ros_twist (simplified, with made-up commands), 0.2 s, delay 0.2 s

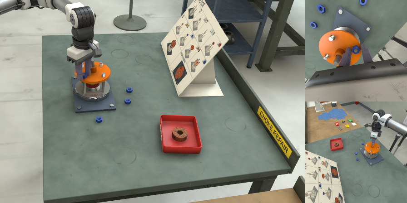R 633 -155 121, 0 0 -100, -87 -50 0, 31. Base. Camera 323 -1219 896, 39 68 -62, 90 -43 10

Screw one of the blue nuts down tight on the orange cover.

twist: {linear: {x: -0.004, y: 0.003, z: 0.000}, angular: {x: 0.00, y: 0.00, z: 1.93}}
gripper: {position: 0.031}
cmd_vel: {linear: {x: 0.000, y: 0.000}, angular: {z: 0.00}}
